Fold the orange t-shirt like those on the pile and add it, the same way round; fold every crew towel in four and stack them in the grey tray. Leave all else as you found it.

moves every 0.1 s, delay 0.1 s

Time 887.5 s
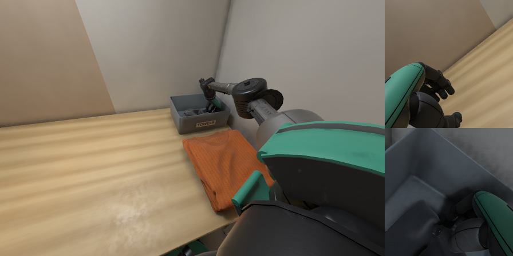C540 R537617426477597501591521535000t532541623i526556627m504547624r487550622l472552610e548542337 L369571263489594533529534411030t515476624i521431625m504431625r487430622l472428609e404536144 E457535

Rt487483501i497512498m501515500r501510499l501508499
Rt496492500i499504499m500508500l501506499
Rt500499500i499500500m500503500
Rt502502500i500498500m500498500
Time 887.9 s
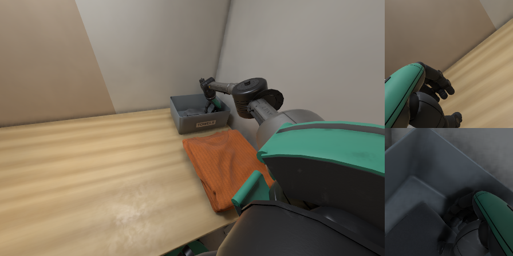C540 R537617426477597501591521535034t512522624i521571625m504571625r487569621l472569609e548542337 L369571263489594533529534411030t515476624i521431625m504431625r487430622l472428609e404536144 E457535

Rt502502500
hold
hold
R501499500
hold
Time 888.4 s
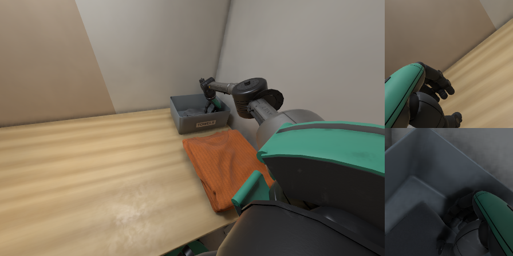C540 R537617426477597501591521535030t515524624i521570625m504569625r488570621l472572609e548542337 L369571263489594533529534411030t515476624i521431625m504431625r487430622l472428609e404536144 E457535

R501499500
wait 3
R500497500
R501494500501500499500
R501489500
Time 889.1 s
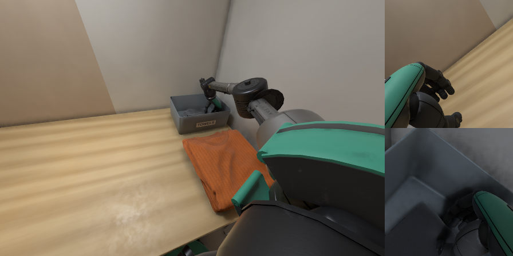C540 R538616426477597501591521535030t515524624i521570625m504569625r488570621l472572609e548542337 L369571263489594532529534411030t515476624i521431625m504431625r487430622l472428609e404536144 E457535

R501485500501500498500
R501480500
R500477500500500498500
R498476499501500498500
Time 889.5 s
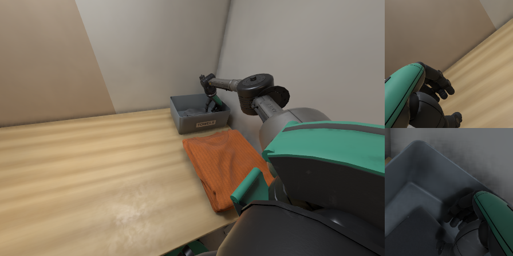C540 R538612426480598502592518536030t515524624i521570625m504569625r488570621l472572609e551538337 L369571263489594533529534411030t515476624i521431625m504431625r487430622l472428609e404536144 E457535

R496477498
R494478497
R491478496500500500500
R489478494501500499500
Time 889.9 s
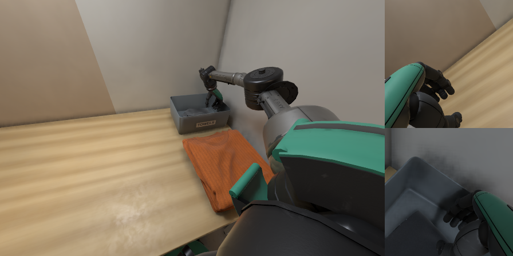C540 R537601426481598503592516536030t515524624i521570625m504569625r488570621l472572609e553533336 L369571263489594533529534411030t515476624i521431625m504431625r487430622l472428609e404536144 E457535

R487478493
R485479493
R484480492500500499500
R484483492e497489499
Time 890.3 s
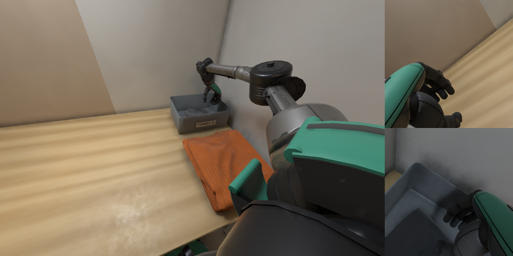C540 R532592423482598504592515536030t515524624i521570625m504569625r488570621l472572609e555529336 L369571263489594533529534411030t515476624i521431625m504431625r487430622l472428609e404536144 E457535

R485486493
R489490495
R493495497500500500500
hold
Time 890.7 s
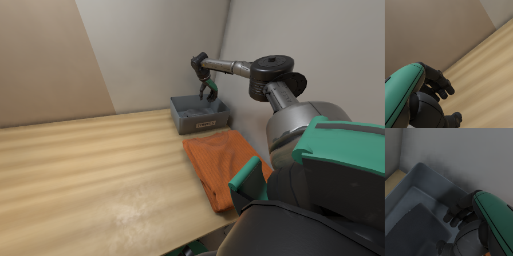C540 R526587421483599504592514536030t515524624i521570625m504569625r488570621l472572609e554526336 L369572263489594532529534411030t515476624i521431625m504431625r487430622l472428609e403537144 E457535

hold
hold
R496498496500501500500
R490495493
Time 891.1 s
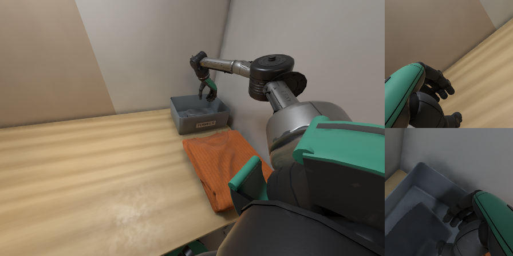C540 R525586420483599505592514536030t515524624i521570625m504569625r488570621l472572609e553526336 L369572263489594532529534411030t515476624i521431625m504431625r487430622l472428609e403537144 E457535

R481491488499502501500
R475488484498502501500
R472487481498503501500
R471487481498503501500
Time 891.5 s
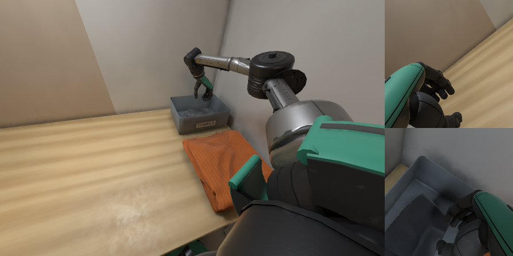C540 R518583416483598504593515533030t515524624i521570625m504569625r488570621l472572609e552524336 L369572263489594532529534411030t515476624i521431625m504431625r487430622l472428609e403537144 E457535

R471487481498503501500
R473487482498503501500
R479490486
R486493490499502500500
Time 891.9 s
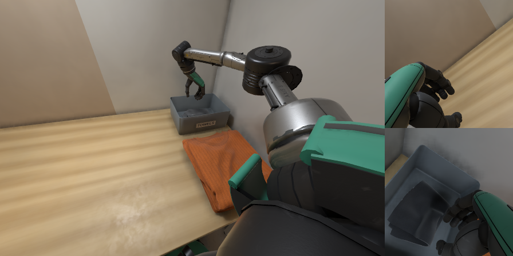C540 R505578407481598503594517528030t515524624i521570625m504569625r488570621l472572609e548522336 L369572263489594532529534411030t515476624i521431625m504431625r487430622l472428609e404537144 E457535

R493497495
hold
hold
hold
R503500501t500496500i500503500m500504500r500504500l500504500
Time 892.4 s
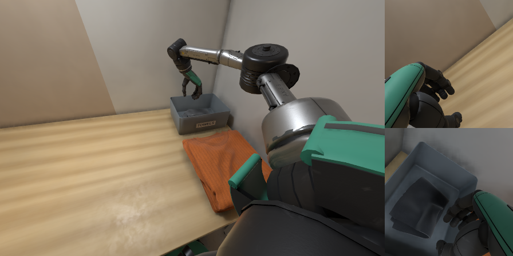C540 R503576405482598502595517527030t515524624i521570625m504569625r488570621l472572609e546521336 L369572263489594533529534411030t515476624i521431625m504431625r487430622l472428609e404537144 E457535

R506501502i500504500
R510503505
R515505507
R520507509500501501500
